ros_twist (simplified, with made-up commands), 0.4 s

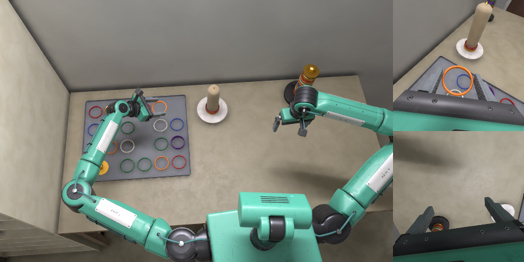R 451 -217 1071, 0 0 -100, 0 100 0, 110. L 690 279 929, 28 -77 -58, -94 -34 0, 67. Base. Camera -56 220 2281, 41 -6 -91, -15 -99 0

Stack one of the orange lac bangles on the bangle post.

right_twist: {linear: {x: 0.000, y: -0.001, z: 0.000}, angular: {x: 0.00, y: 0.00, z: 0.00}}
right_gripper: {position: 0.110}
left_twist: {linear: {x: 0.023, y: -0.206, z: 0.133}, angular: {x: 0.01, y: 0.00, z: -0.27}}
left_gripper: {position: 0.056}
cmd_vel: {linear: {x: 0.000, y: 0.000}, angular: {z: 0.000}}
